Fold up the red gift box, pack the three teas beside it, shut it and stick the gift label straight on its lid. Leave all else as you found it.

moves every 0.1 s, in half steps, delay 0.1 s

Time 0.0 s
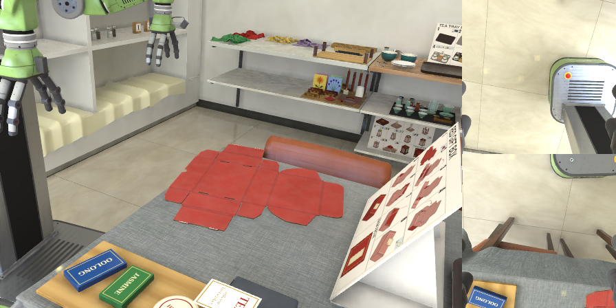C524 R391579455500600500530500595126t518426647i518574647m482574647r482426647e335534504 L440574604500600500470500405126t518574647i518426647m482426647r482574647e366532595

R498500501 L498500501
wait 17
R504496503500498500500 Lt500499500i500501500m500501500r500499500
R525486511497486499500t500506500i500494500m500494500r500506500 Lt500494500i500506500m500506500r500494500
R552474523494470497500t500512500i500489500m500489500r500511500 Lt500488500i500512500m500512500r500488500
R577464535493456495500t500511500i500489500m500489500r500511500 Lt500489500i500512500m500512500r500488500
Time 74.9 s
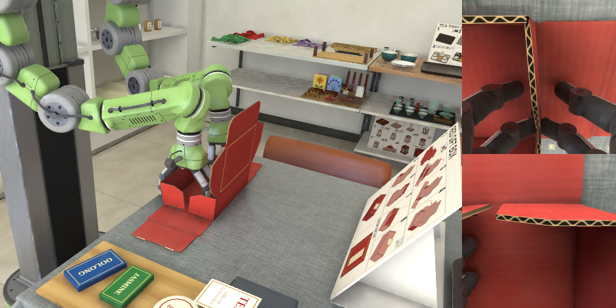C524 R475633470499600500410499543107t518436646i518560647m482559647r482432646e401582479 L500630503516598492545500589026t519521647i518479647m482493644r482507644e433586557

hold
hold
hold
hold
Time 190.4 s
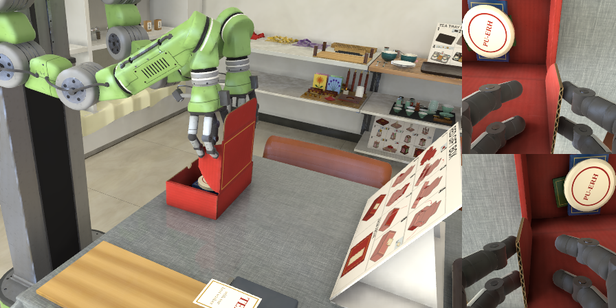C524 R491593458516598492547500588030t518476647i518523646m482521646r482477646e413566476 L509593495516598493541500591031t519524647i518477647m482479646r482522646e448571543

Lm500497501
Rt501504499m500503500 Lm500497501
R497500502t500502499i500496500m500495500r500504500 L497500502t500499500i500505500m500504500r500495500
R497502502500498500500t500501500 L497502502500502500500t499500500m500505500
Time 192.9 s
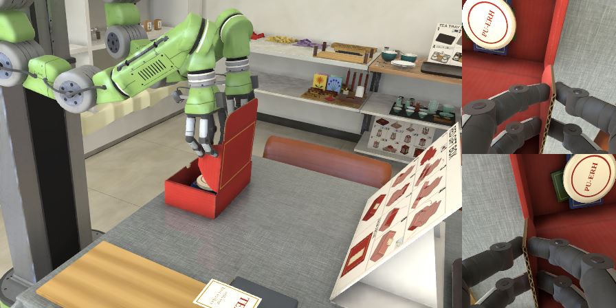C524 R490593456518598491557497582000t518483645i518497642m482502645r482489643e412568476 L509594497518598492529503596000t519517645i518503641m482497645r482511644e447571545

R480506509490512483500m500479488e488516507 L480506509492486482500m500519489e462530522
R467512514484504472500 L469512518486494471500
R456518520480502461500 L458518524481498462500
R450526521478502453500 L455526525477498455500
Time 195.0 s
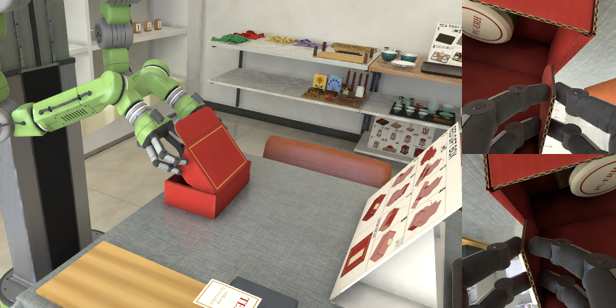C524 R474606464573556461556483581004t518480646i518499642m482506646r482487644e355594484 L494606504576555466529518594000t518517645i518503641m482497645r482511644e404596585

Rt501491500i500520503m500520499r500492502
Ri500519504m500518500
Rt500499501m500509501r500496502
Rt500503501i500506501m500502501r500498501
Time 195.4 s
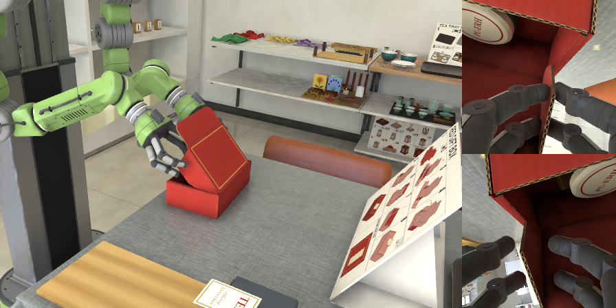C524 R474606464573556461556483581032t519471646i518518646m482523646r482479646e355594484 L494606504576556466528518594000t518517645i518503641m482497645r482511644e404596585

Rt500505500m500499501
R497496502t500505500i500502500 Lt500490497m500520488r500485493
R490494506t500503500
R475482512m500499500
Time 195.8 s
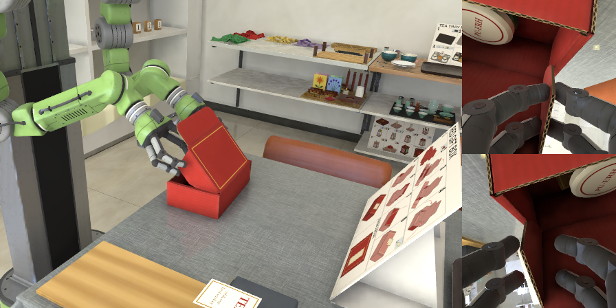C524 R474605464573556461556483581030t519476646i518522646m482523647r482478646e355594484 L494606504576556467528518594000t518517645i518503641m482497645r482511644e404596585

R455468518
R443448530498494508500
R439430543497486523500
R452420553496480537500
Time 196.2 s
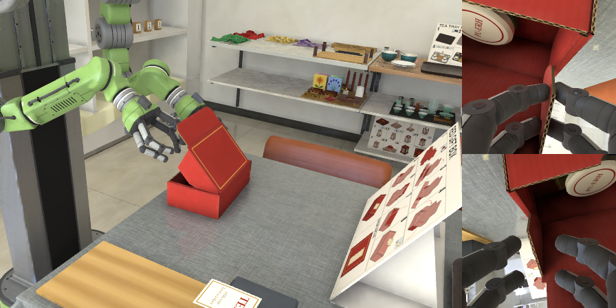C524 R464597469572558463554486583030t519477646i518523646m482523647r482478646e349592483 L494606504576556467528518594000t518517645i518503641m482497645r482511644e404596585

R471416558499478547500
R498422558507482549500
R528434551517490546500
R549446542519496542500
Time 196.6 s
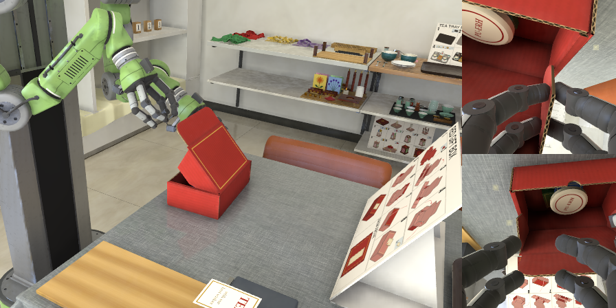C524 R459582481555579473544500590030t519477646i518523646m482523647r482478647e365585484 L494606504576556467528518594000t518517645i518503641m482497645r482511644e404596585

R557468537520498539500
R557490537518498536500
R547506531516500528500
R533512523511500519500
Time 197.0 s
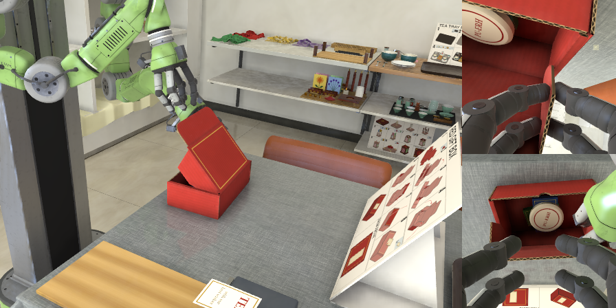C524 R470578489531594484544501590030t519477646i518523646m482523647r482478647e389567488 L494606504576556467528518594000t518517645i518503641m482497645r482511644e404596585

R519512513508500509500
hold
hold
hold
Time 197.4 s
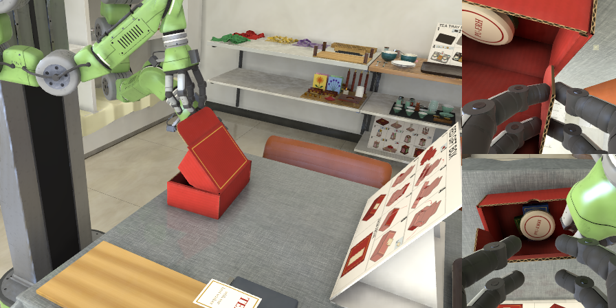C524 R474579491525596488544500590030t519477646i518523646m482523647r482478647e395562489 L494606504576556467528518594000t518517645i518503641m482497645r482511644e404596585

hold
R503512498500494500500t500498500i500503500m500503500r500497500 Lt500492497i500510493m500516491r500487494
R506524494500492500500t500492500i500508500m500508500r500491500 Lt500497499i500504498m500506497r500495498
R506524494500494500500t500487500i500513500m500513500r500486500e498516497 Lt500501500i500499500m500499500r500501500
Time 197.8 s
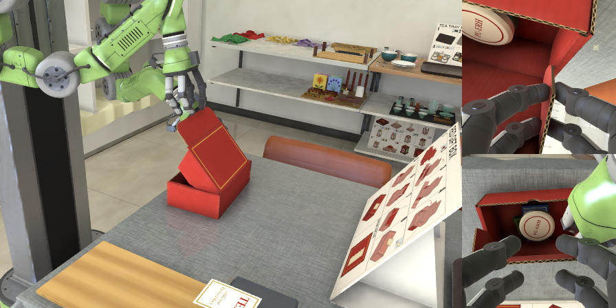C524 R474581491525596489542499591032t519476646i518524646m482524647r482476647e395564489 L494606504576556467528518594000t518517645i518503641m482497645r482511644e404596585

R502514499t500487500i500513500m500513500r500487500e496506497 Lt500501500i500499500m500499500
Rt500492500e497502499 Lt500502500i500498500m500499500r500502500
Rr500495500 L497500499t500502500i500498500m500498500r500502500
Rr500496500 L491496500t500505500i500493501m500494500r500506501
